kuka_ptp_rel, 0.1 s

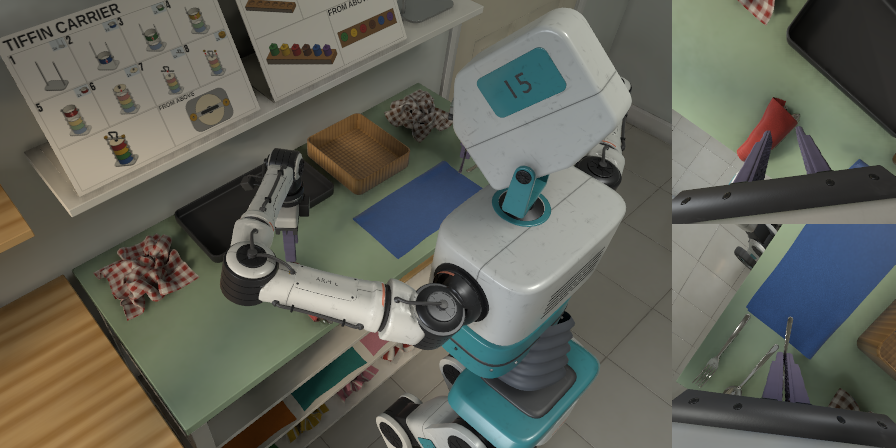R joints 96 68 -101 95 -89 85 -93, 459 -409 840, 0 0 -100, 87 49 0, 5. L joints 107 43 -107 99 101 -84 -80, 475 212 893, 0 0 -100, 73 -69 0, 44. Torso joints 293. Base. Camera -249 724 1942, 50 -45 -74, -66 -75 0

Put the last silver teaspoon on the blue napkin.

R: PTP_REL {A1 -0.07, A2 0.11, A3 0.16, A4 2.02, A5 -0.31, A6 0.06, A7 -1.79}
R: GRIP(4.2)
